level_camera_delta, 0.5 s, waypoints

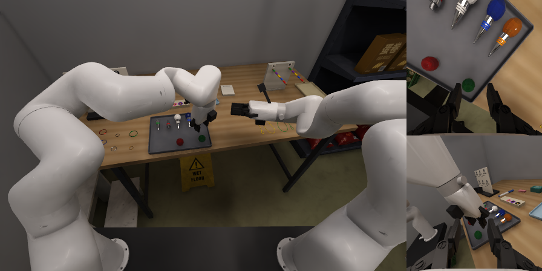R 137 459 550, -98 3 17, 17 34 92, 47. L -7 551 554, -11 99 13, 72 -2 70, 45. Camera 644, 0 75 66, 100 0 0

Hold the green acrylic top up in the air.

R500500500 L502512478496483499500
